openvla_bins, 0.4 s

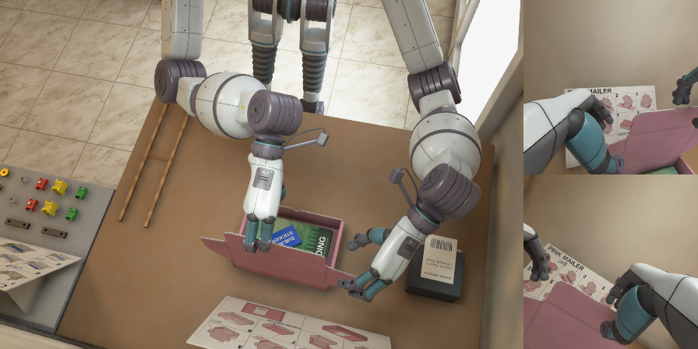R 7 122 1016, -2 71 70, -29 67 -69, 35, tips 21 30 153, 30 86 155, 6 86 155. L 188 187 1030, -52 30 80, 23 -85 47, 64, tips 21 -16 153, 30 -101 155, 6 -99 155. Base. Camera 2087, -8 -43 -90

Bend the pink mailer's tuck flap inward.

128 141 140 128 128 128 76 128 128 128 128 128 128 128 128 128 128 128 128 128 128 128 89 128 125 128 128 135 128 128 134 128 128 128 128
